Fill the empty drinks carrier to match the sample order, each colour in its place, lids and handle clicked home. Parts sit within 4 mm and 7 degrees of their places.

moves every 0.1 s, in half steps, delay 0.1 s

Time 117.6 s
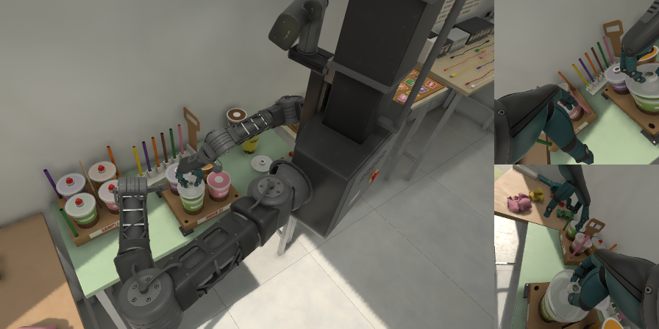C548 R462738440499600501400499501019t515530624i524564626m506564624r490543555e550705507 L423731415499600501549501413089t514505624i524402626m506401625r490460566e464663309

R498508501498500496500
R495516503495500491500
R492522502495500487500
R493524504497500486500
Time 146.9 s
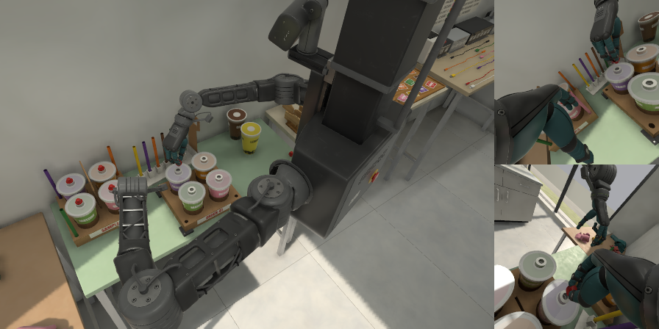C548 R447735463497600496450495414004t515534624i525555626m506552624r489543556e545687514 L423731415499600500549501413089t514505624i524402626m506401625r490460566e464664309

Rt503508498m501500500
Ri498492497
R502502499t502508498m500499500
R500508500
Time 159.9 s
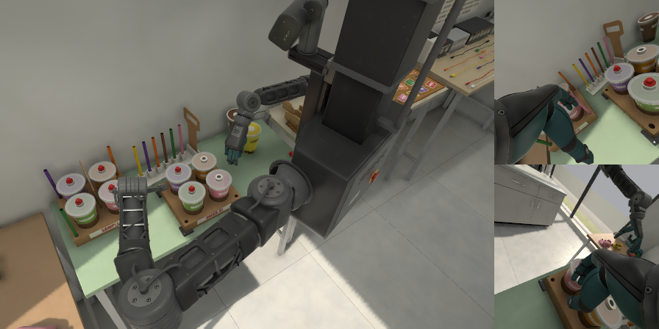C548 R504741478498600497460497408030t515524624i524569625m506569625r490540566e592690537 L423731415499600501549501413089t514505624i524402626m506401625r490460566e464664309

R590510576501496497500e599470506
R589510574e599464501
R591510575502498499500
R591516575502498499500
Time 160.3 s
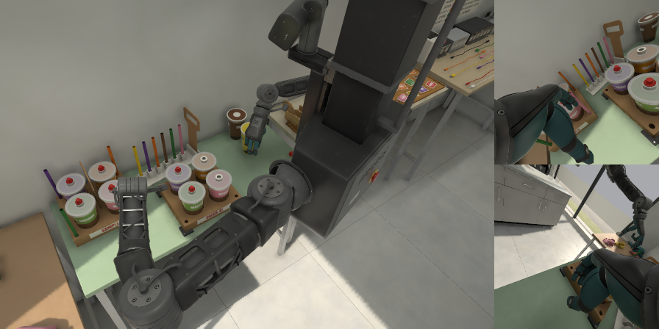C548 R522743493498600498462497408030t515524624i524569625m506569625r490540566e614685539 L423731415499600501549501413089t514505624i524402626m506401625r490460566e464664309

R591520573
R587532570502496499500
R584540570
R581554567
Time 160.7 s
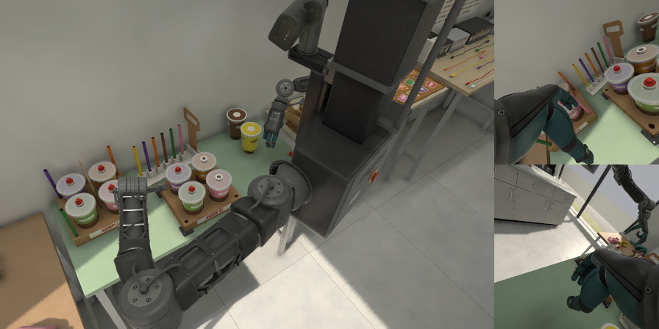C548 R540749509498600498464498407030t515524624i524569625m506569625r490540566e632678535 L424731415499600501549501413089t514505624i524402626m506401625r490460566e464664309

R577564564502498499500
R571574556
R564576551504498498500
R548566538
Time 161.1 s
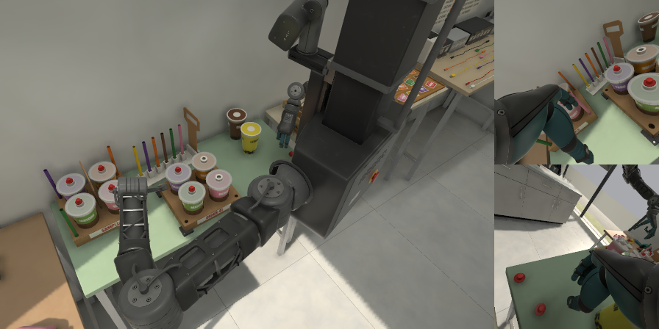C548 R555762522498600498465498406030t515524624i524569625m506569625r490540566e641676532 L423731415499600501549501413089t514505624i524402626m506401625r490460566e464664309

R533548526502498499500
R515526512
hold
hold
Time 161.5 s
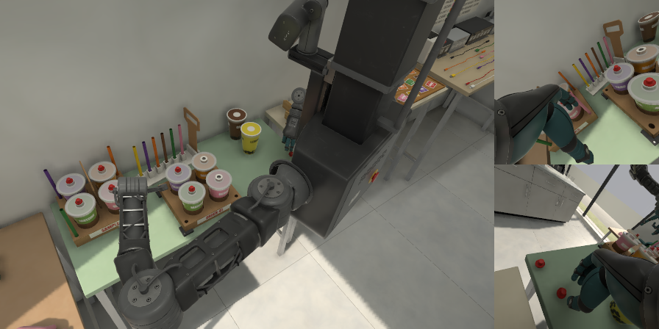C548 R561771526498600499466499406030t515524624i524569625m506569625r490540566e641677531 L423731415499600501549501413089t514505624i524402626m506401625r490460566e464664309

hold
hold
R506518495t500504500i500496500m500496500
R512536492t501504500i500499500m500498500r500500499
R512544492t500504500i500497500m500496500r500499500
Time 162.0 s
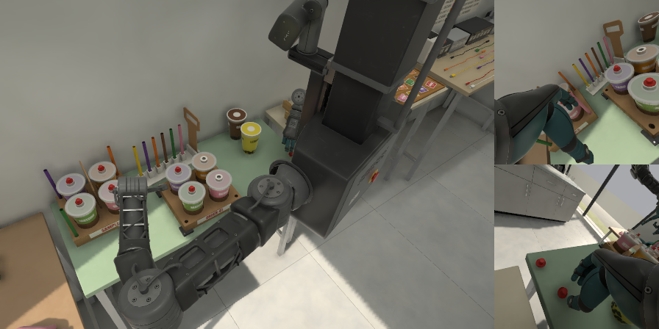C548 R561773526499600499466499406026t515526624i524567625m506567625r490540566e641677531 L423731415499600501549501413089t514505624i524402626m506401625r490460566e464664309

R505538497t500504500i500496500m500495500
R502524499
Rt500503500i500496500m500495500
Rt500503500i500496500m500495500r500501500
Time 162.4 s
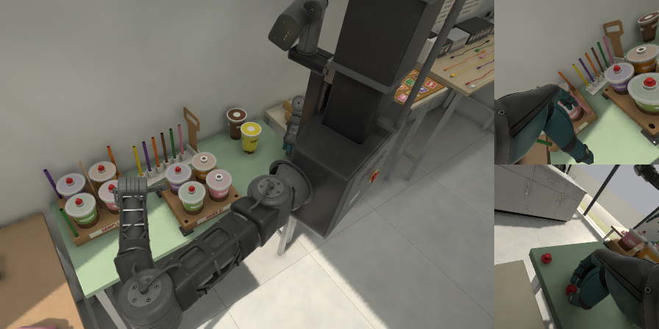C548 R562780525498600499466499406017t515531624i524563625m506562625r490540566e640681531 L423731415499600501549501413089t514505624i524402626m506401625r490460566e464664309

Rt500503500i500496500m500495500
Rt500503500i500495500m500495500
Rt500504500i500495500m500495500
Rt500504500i500495500m500495500
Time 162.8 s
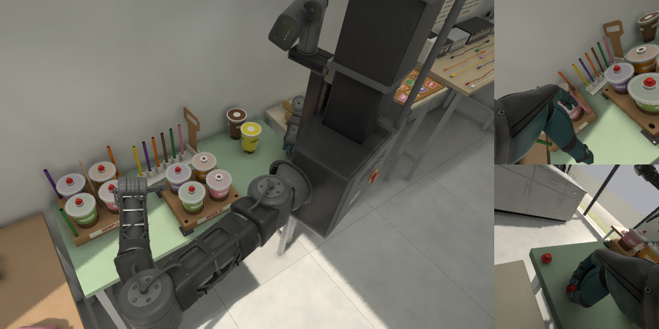C548 R562780525498600499466499406008t515534624i524558626m506556625r490540566e640681531 L423731415499600501549501413089t514505624i524402626m506401625r490460566e464664309

Rt500501500i499499500m500500499
Rt501506498i499498499m500499499r500500499
R498498501t501510497i499496498m500497498r500500497
R492482497t501511496i499494498m500495498
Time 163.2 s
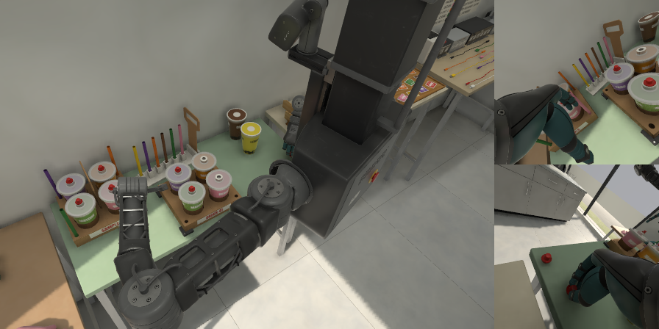C548 R562780525498600499465499406006t515535624i524558626m506555625r490541566e640680531 L423731415499600501549501413089t514505624i524402626m506401625r490460566e464664309

R479464490r500500497
R451456478t501510497i498492498m500495498r500500497e485494510
R421456464i498492497
R404454456498500501500r500500497
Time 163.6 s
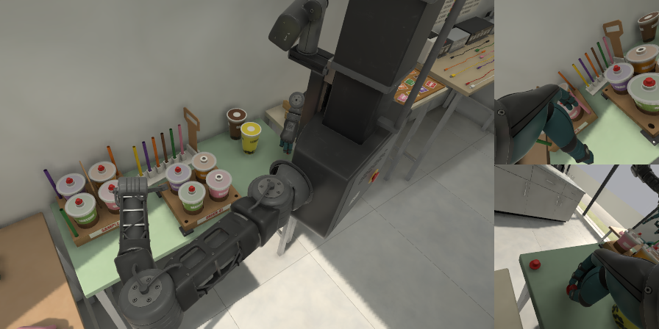C548 R556773522499600500466499406004t515536624i524557626m506553625r490541561e639679532 L424731415500600501549501413089t514505624i524402626m506401625r490460566e464664309

R403456455t501507498i499495498m500498499
R404456456498500501500t501508498r500501497
R401456456498500501500
R403456455498500501500r500501498e428518516
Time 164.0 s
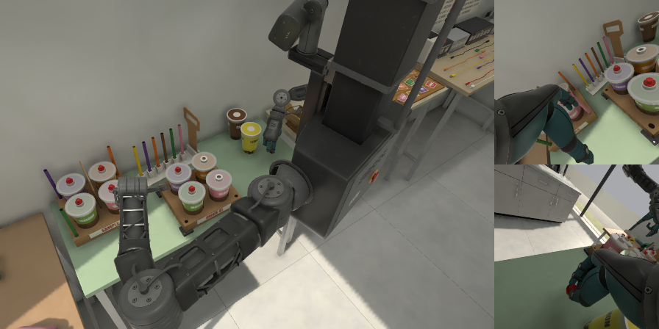C548 R536763512498600499466499406004t515535624i524557626m506553625r490541558e628684535 L424731415499600501549501413089t514505624i524402626m506401625r490460566e464664309

R403456455498500501500e422514515
R404456456496500502500e422514510
R403456455e416514507
R404456456
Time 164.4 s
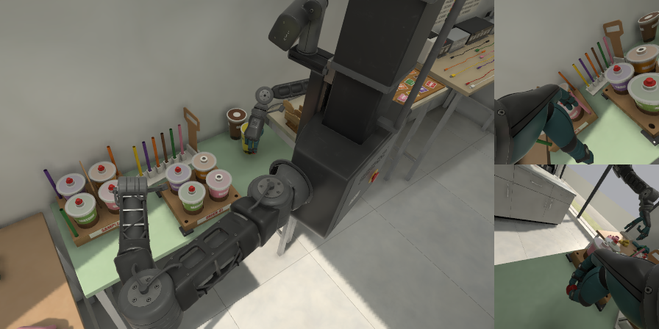C548 R517754503498600498466497406004t515536624i524557626m506553625r490542557e612688538 L423731415499600501549501413089t514505624i524402626m506401625r490460566e464664309

R404456456
R404456456499500503500
R405456454
R404454456498500501500e405492485
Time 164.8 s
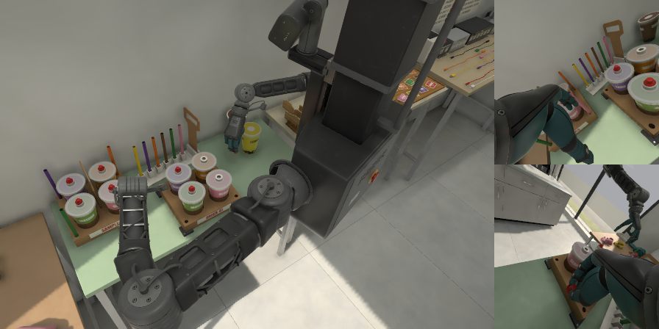C548 R495743492498600497466497406004t515536624i524557626m506553625r490542557e589690537 L423731415499600501549501413089t514505624i524402626m506401625r490460566e464664309

R404456456498500501500e402486480
R404458456
R411466457
R429486466499500503500t502509497i498494498r500501499
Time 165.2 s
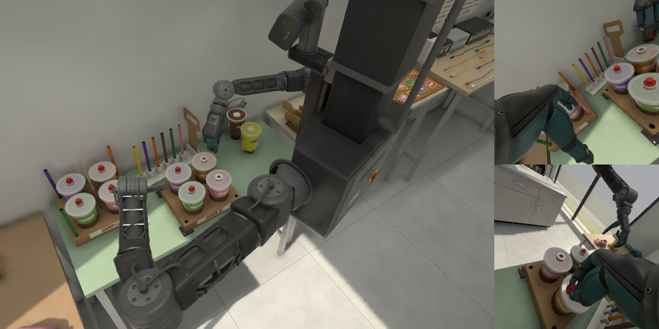C548 R478736483498600497466496406004t515536624i524557626m506553625r490542557e574688533 L423731415499600501549501413089t514505624i524402626m506401625r490460566e464663309

R453508479t502511497i498493498m499497499
R478514491
R494508496t501509498m500497499
Rt501508497
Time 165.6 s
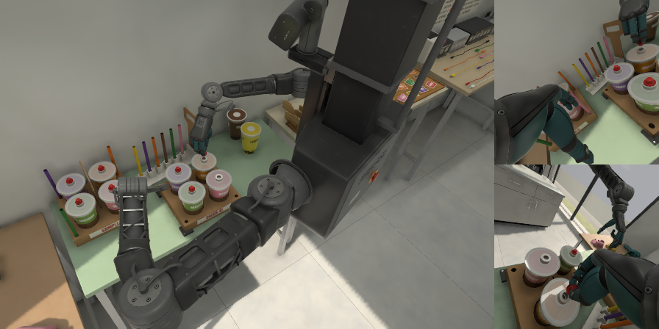C548 R469736479497600496466496406004t515536624i524557626m506553625r490543556e563688528 L423731415499600501549501413089t514505624i524402626m506401625r490460566e464664309

Rt501509497
R501502502
R499508503499500498500
R499516503
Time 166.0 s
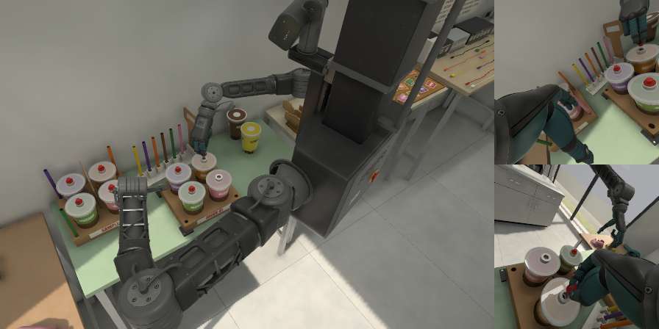C548 R469736479497600496466496406004t515536624i524557626m506553625r490543556e563689528 L423731415499600501549501413089t514505624i524402626m506401625r490460566e464664309

R498520501498500496500
R499520503
R498516501
R500514500
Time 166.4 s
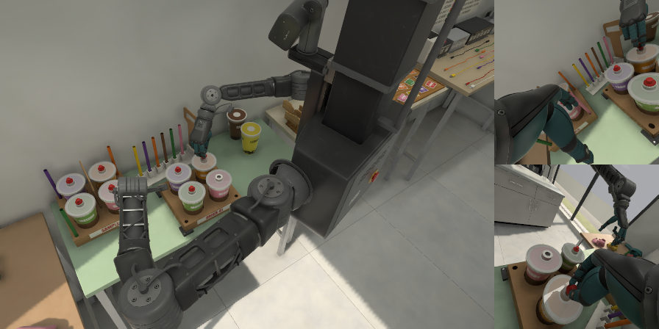C548 R469740480499600495466495406004t515536624i524557626m506553625r490543556e562690527 L423731415499600501549501413089t514505624i524402626m506401625r490460566e464664309

hold
hold
hold
R500506500
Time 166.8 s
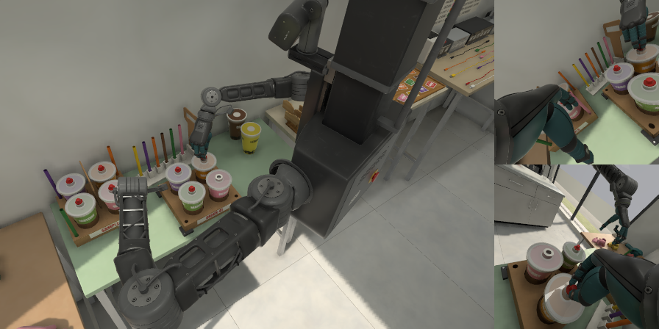C548 R469742480499600495466495406004t515536624i524557626m506553625r490543556e563691526 L423731415499600501549501413089t514505624i524402626m506401625r490460566e464664309

R500512500t501507498i499494498m500498499
R500512500t500502499i500498499m500499499
Rt500499500i500501500m500501500
Rt500497500i500504500m500504500
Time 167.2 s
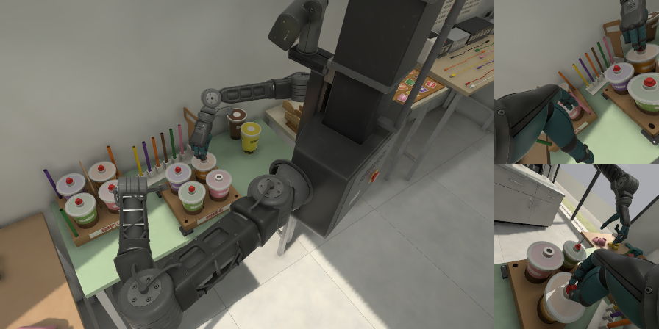C548 R469743480499600495466495406005t515535624i524557626m506553625r490543556e562692526 L423731415499600501549501413089t514505624i524402626m506401625r490460566e464664309

Rt500495500i500505500m500506500
Rt500493500i500507499m500512500r500498504
Rt500496500i499504500m500512501r500497506
Rt500499500m500510501r500498507
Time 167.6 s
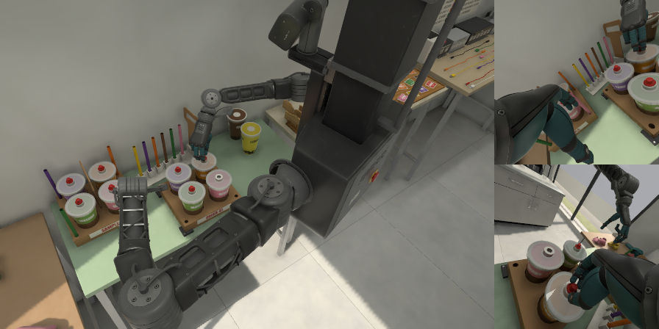C548 R469743480499600495466495406019t515529624i524564625m506562624r490541558e563692526 L423731415499600501549501413089t514505624i524402626m506401625r490460566e464664309

R500496500t500501500i500499500m500502500r500500506
R500478500m500497500r500500504e499484507
R505460502t500495500i500505500m500501500
R534458510t500495500m500503500r500500501
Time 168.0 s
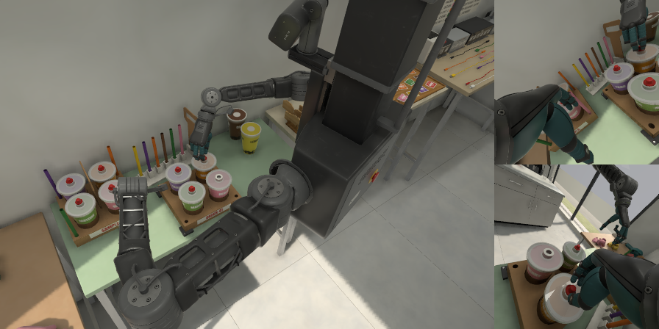C548 R469741480499600495466495406021t515529624i524564625m506566625r490540565e563691526 L423731415499600501549501413089t514505624i524402626m506401625r490460566e464664309

R567472518
R593500525502498499500
R601524527e593502534
R603536527e597502527
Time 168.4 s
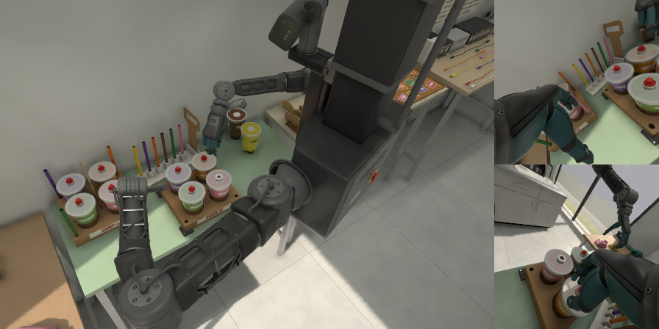C548 R483737484499600497467496406030t515524624i524569626m506569625r490540566e574689533 L424731415499600501549501413089t514505624i524402626m506401625r490460566e464664309

R603536526500498500500
R603536527502496499500
R603536527
R603536527502496499500
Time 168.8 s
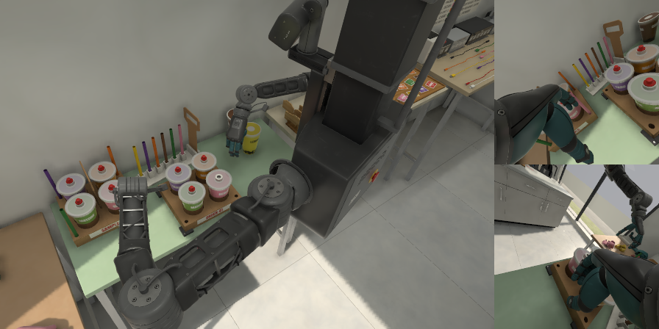C548 R504745490498600497468497405030t515524624i524570626m506569625r490540566e594689538 L423731415499600501549501413089t514505624i524402626m506401625r490460566e464664309

R604536528
R604536528
R603536527501498497500e590474493
R603536527502496499500e584468489
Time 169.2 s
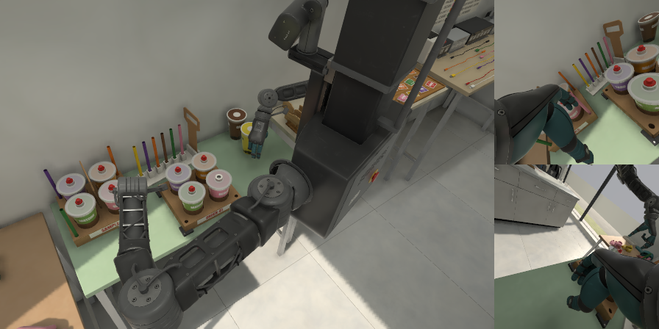C548 R526753496498600497469497405030t515524624i524570626m506569625r490540566e615687538 L423731415500600501549501413089t514505624i524402626m506401625r490460566e464664309

R601536527
R604536528502498499500
R604536528502498499500
R604534528502496499500
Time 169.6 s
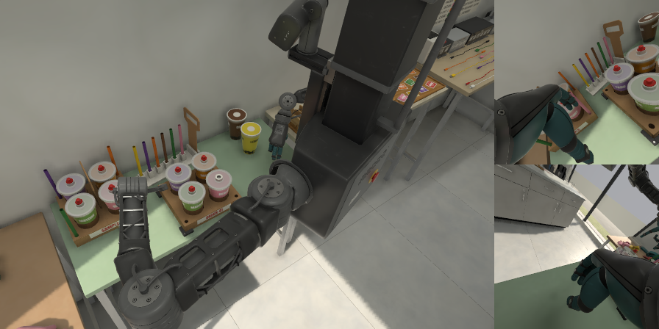C548 R547760502498600499471498404030t515524624i524570626m506569625r490540566e633680535 L423731415499600501549501413089t514505624i524402626m506401625r490460566e464664309

R603534527
R603536527502498499500
R598534527502498499500
R578526521
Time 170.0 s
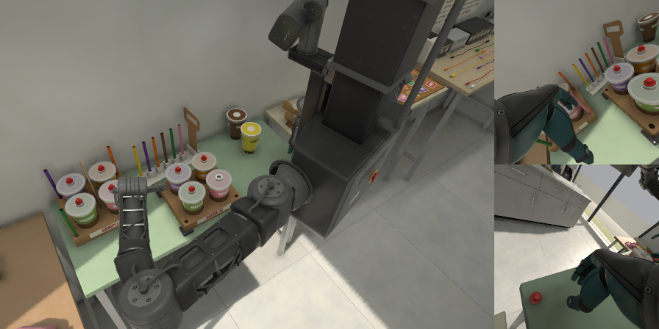C548 R568768508498600499473499404030t515524624i524570626m506569625r490540566e646672529 L423731415499600501549501413089t514505624i524402626m506401625r490460566e464664309

R553518516
R526510507
hold
hold
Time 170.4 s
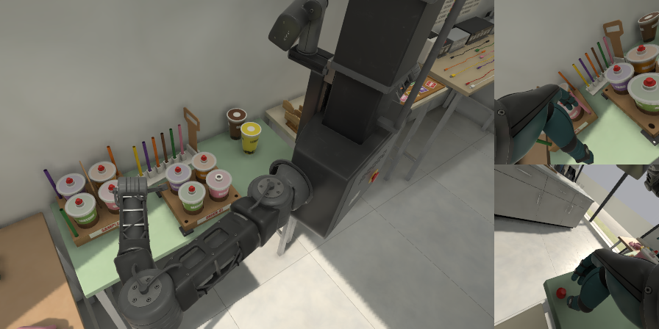C548 R577771511498600499473499404030t515524624i524570626m506569625r490540566e651668526 L423731415499600501549501413089t514505624i524402626m506401625r490460566e464664309

hold
R505518497501498497500t500502500i500497500m500499500
R513538494t501506499i500495499m500497499r500500499
R511544495t500505500i500494499m500495500r500500501
R505536497i500494500r500500501
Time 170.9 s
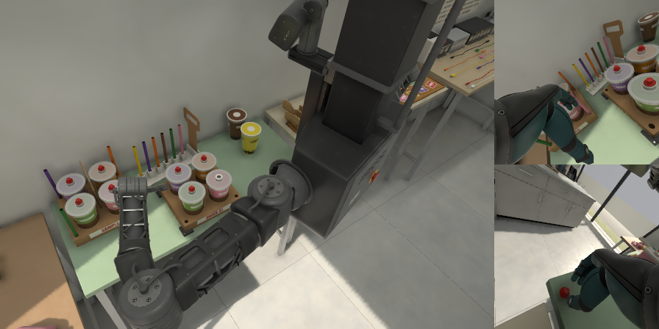C548 R578775510499600500474499403026t515527624i524567626m506568625r490540566e650669527 L423731415499600501549501413089t514505624i524402626m506401625r490460566e464664309

R500522500t500502501m500496501
Rt500503500i500496500m500496500
Rt500504500i500495500m500495500
Rt500505500i500495500m500495500
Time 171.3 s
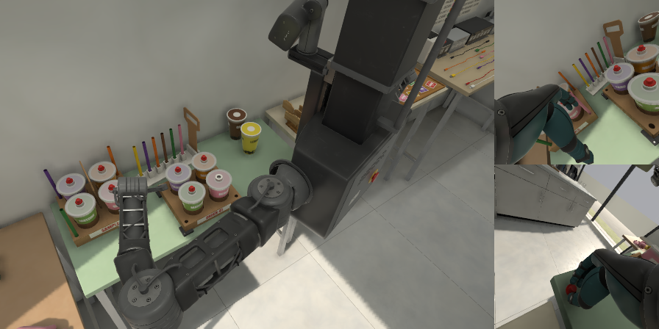C548 R579780510499600499474499403016t515531624i524561625m506563625r490540567e649672528 L423731415499600501549501413089t514505624i524402626m506401625r490460566e464664309

Rt500504500i500495500m500495500
Rt500499500i500499500m500495500
Rm500495500
Rm500495500
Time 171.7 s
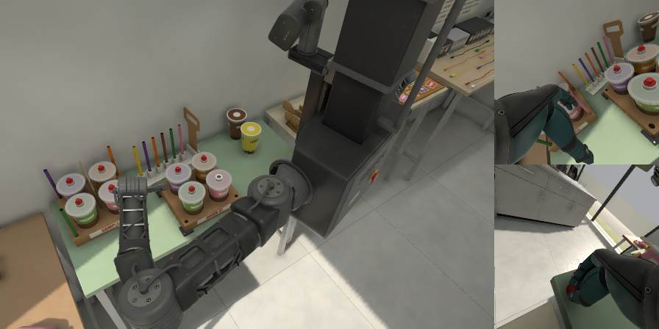C548 R579780510499600499474499403008t515533625i524557626m506556625r490540567e649672528 L423731415499600501549501413089t514505624i524402626m506401625r490460566e464664309

Rt500504499i499497499m500499499r500500499
R500498500t501509498i499495499m500499499r500500498
R493482495t500508498i499496499m500500499r500500497
R478464488i499496499m500498499r500500497
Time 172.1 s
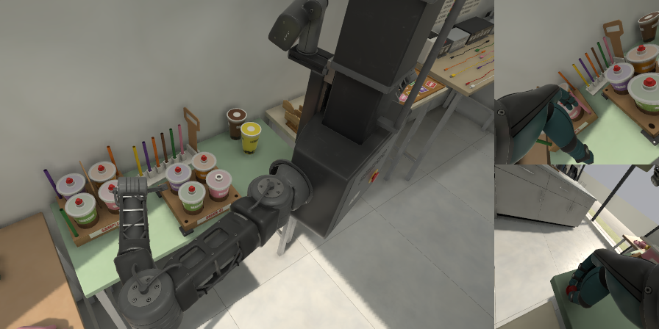C548 R579780510499600500474499403006t515533624i524556626m506554625r490540566e649672527 L423731415499600501549501413089t514505624i524402626m506401625r490460566e464664309

R449454474t501507498i499495498r500500497
R421456459498500501500i499494498m499497498r500500497
R403456450t501508498r500500497
R401456447498500501500r500500497
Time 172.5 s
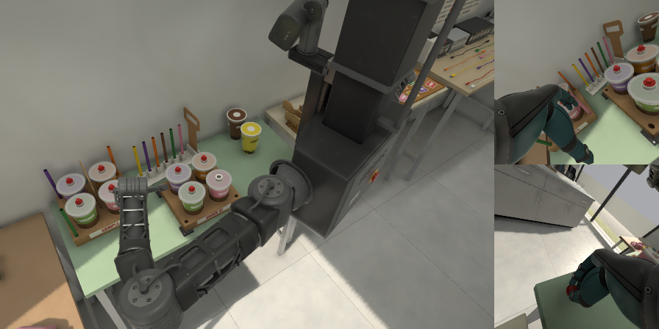C548 R570771505499600499474499403005t514534624i524556626m506554625r490540562e647673529 L424731415499600501549501413089t514505624i524402626m506401625r490460566e464664309

R402456448498500501500e444534526
R404458448t502507498m501499500r500501498e435534526
R402456448498500501500e428534525
R404456448496500502500
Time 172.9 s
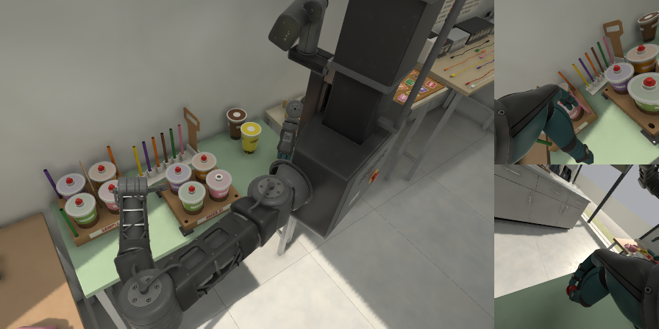C548 R550762494499600499474499403004t514535624i524556626m506553624r490541558e635680533 L423731415499600501549501413089t514505624i524402626m506401625r490460566e464664309

R404456448r500501499
R404456448
R402456448499502503500
R403456450e400520506
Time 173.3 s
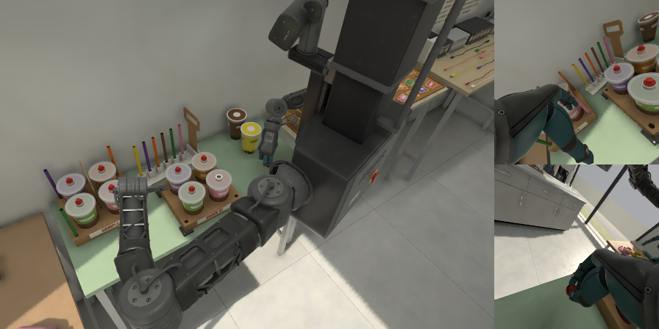C548 R531753483499600498475498403005t515535624i524556626m507553624r490542557e618688537 L424731415499600501549501413089t514505624i524402626m506401625r490460566e464664309

R405456449496500502500e394512502
R405456449
R404456448
R404456448i498493497r500501499
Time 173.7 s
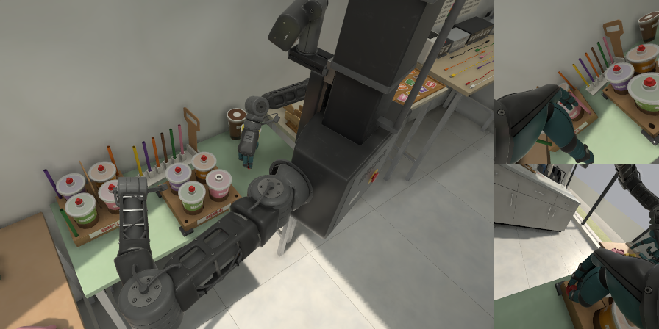C548 R511744472498600497474497403005t515535624i524556626m507553624r490542557e596691537 L423731415499600501549501413089t514505624i524402626m506401625r490460566e464664309

R405458449498500501500
R409464452t502508498
R427486463t502509497i499492497e427496474
R452508475499500503500t502510497
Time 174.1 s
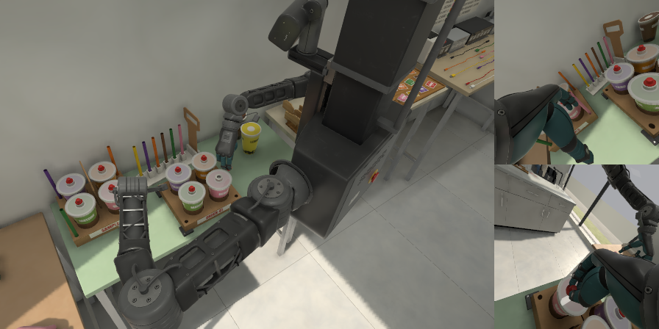C548 R492735461498600496474496403005t515535624i524556626m507553624r490543556e574692532 L423731415499600501549501413089t514505624i524402626m506401625r490460566e464664309

R478514488i498492497m499498499
Rt502508498m499499500
Rt502506499i498493498
Rt502507498
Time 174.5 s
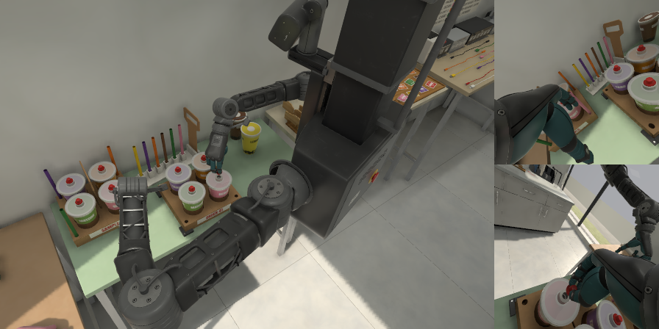C548 R486736457498600496475495403004t515535624i524556626m506553624r490543556e568692529 L423731415499600501549501413089t514505624i524402626m506401625r490460566e464664309

R500502500
R498510501m501500500
R498516501501500497500
R498518501
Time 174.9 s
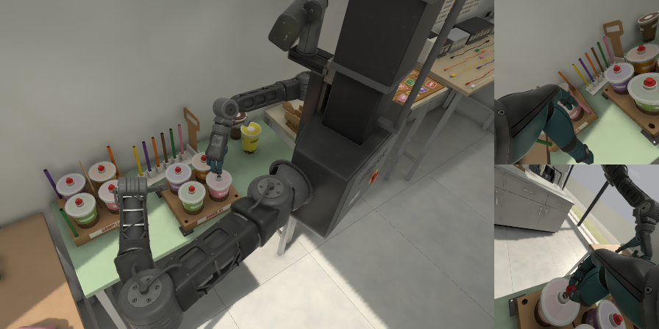C548 R485737457497600496475495403004t515535624i524556626m506553625r490543556e568693529 L423731415499600501549501413089t514505624i524402626m506401625r490460566e464664309

R499518498501500497500
R499516498
R499514498
R500508500
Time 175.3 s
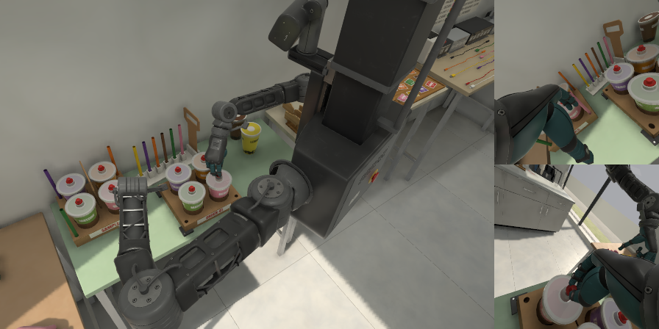C548 R485741457499600497475496403005t515535624i524556626m507553625r490543556e567694528 L423731415499600501549501413089t514505624i524402626m506401625r490460566e464664309

hold
hold
hold
R498508501
R498514501t502505499i498494498
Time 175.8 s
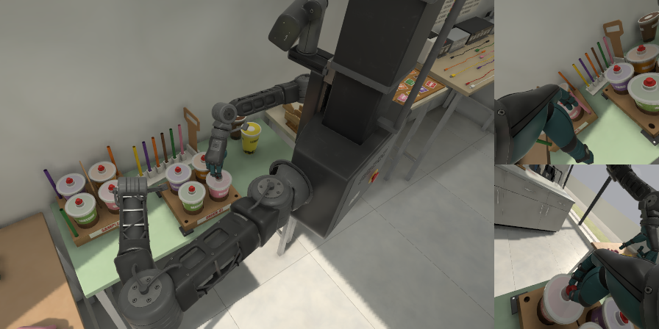C548 R485742457499600497474496403005t515535624i524556626m507553625r490543556e568694528 L423731415499600501549501413089t514505624i524402626m506401625r490460566e464664309

R500512500t501502500i499498500
Rt500499500i500501500m500501500
Rt500497500i500503500m500504500
Rt500495499i500506499m500506500
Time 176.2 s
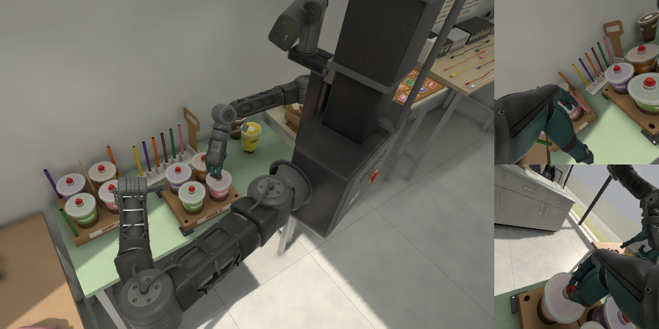C548 R485743457499600496475496403006t515534625i524557626m507553625r490543556e568695527 L423731415499600501549501413089t514505624i524402626m506401625r490460566e464664309

Rt500493499i500509499m500511500r500498504
Rt500496500i500506499m500511500r500499505
Rt500500501i500502500m500508501r500499505
R500496500m500501501r500499505
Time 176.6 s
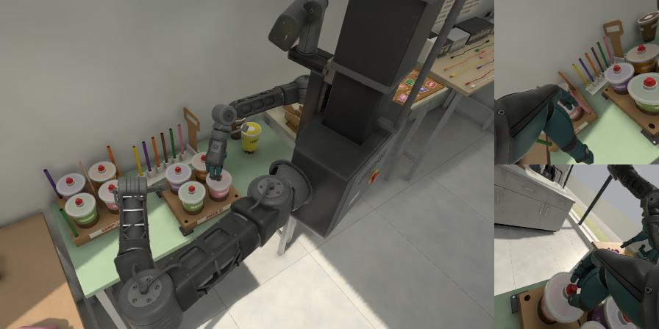C548 R485744457499600497474496403022t514528624i524565625m507564624r490542559e568695527 L423731415499600501549501413089t514505624i524402626m506401625r490460566e464664309

R496478502m500498500r500499505
R491458505500504500500t500496500i499505500m500503500
R475460513500516500500
R458474523502530499500e491478504
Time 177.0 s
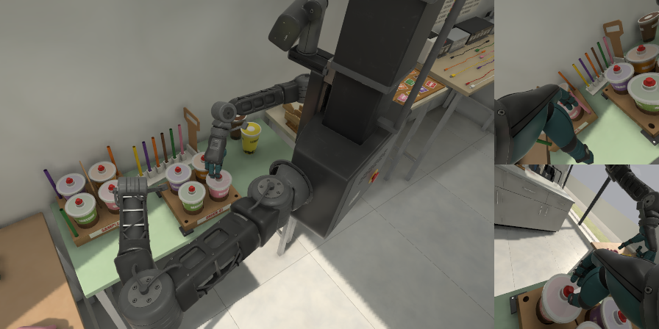C548 R484739458499600497474496404022t515528625i524566625m507566625r490541565e567694528 L423731415499600501549501413089t514505624i524402626m506401625r490460566e464664309

R446484530501538497500i500501500
R442486531502538499500
R442488531500540500500
R442488531501540502500
